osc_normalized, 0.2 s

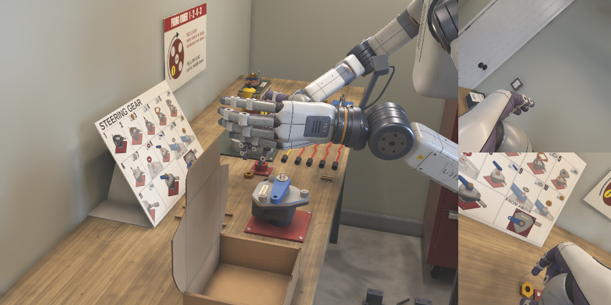R 537 -155 76, 11 5 -99, 95 -29 9, 23, tips 15 21 124, 15 73 125, 6 44 74, -10 40 66, -22 39 60. L 399 467 458, 91 -40 3, -40 -91 -9, 96, tips 15 12 123, 21 -106 124, 4 -106 125, -13 -107 122, -28 -104 102. Base. Camera 199 1282 725, 25 -88 -39, -96 -29 2

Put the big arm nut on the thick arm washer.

[0.054, -0.085, -0.088, -0.042, 0.110, -0.118, 0.52, 0.000, 0.000, 0.000, 0.000, 0.000, 0.000, 0.000, 0.000, 0.000, 0.000, 0.000, 0.000, 0.000, 0.000, 0.000, 0.000, 0.000, 0.000, 0.000, 0.000, 0.000, -1.00, 0.000, 0.000, 0.000, 0.000, 0.000, 0.000, 0.000, 0.000, 0.000, 0.000, 0.000, 0.000, 0.000, 0.000, 0.000, 0.000, 0.000, 0.000]
